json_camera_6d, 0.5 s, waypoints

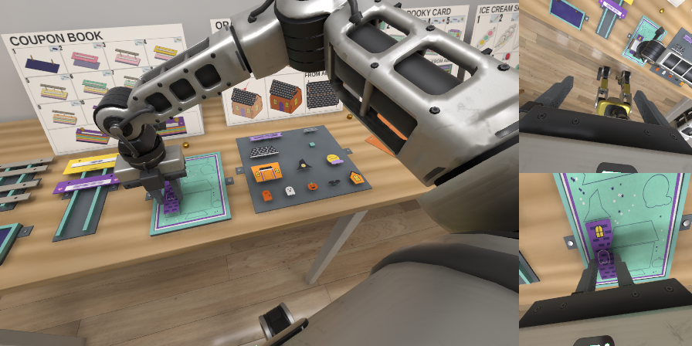R -201 52 460, 0 67 74, 96 -22 20, 30. L -306 -126 49, 0 67 75, 89 -34 30, 110. Base. Head -27 48. Camera 406, 0 -67 -75
{"right": {"position": [-0.201, 0.052, 0.460], "rotation": [-0.293, -0.712, 0.638, 0.956, -0.217, 0.198], "gripper": 0.030}, "left": {"position": [-0.306, -0.126, 0.049], "rotation": [-0.458, -0.663, 0.593, 0.889, -0.342, 0.305], "gripper": 0.110}, "base": [0.000, 0.000, 0.000], "head": [-0.474, 0.841]}

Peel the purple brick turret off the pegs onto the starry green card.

{"right": {"position": [-0.203, 0.061, 0.469], "rotation": [-0.293, -0.713, 0.637, 0.956, -0.216, 0.198], "gripper": 0.040}, "left": {"position": [-0.306, -0.126, 0.050], "rotation": [-0.458, -0.663, 0.593, 0.889, -0.342, 0.305], "gripper": 0.110}, "base": [0.000, 0.000, 0.000], "head": [-0.474, 0.841]}
